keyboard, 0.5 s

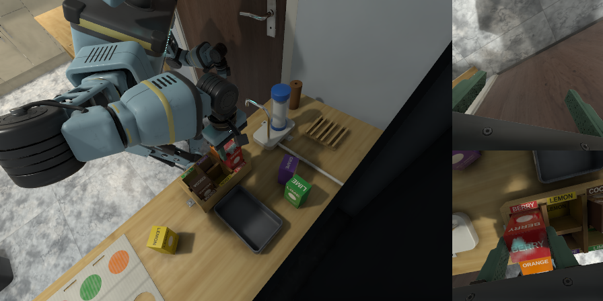R -63 496 355, 0 100 0, -73 0 -69, 49. L -125 768 1001, 0 100 0, -3 0 100, 110. Base. Camera 1399, -12 81 58, 99 15 0

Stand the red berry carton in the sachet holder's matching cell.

R> f25 x2
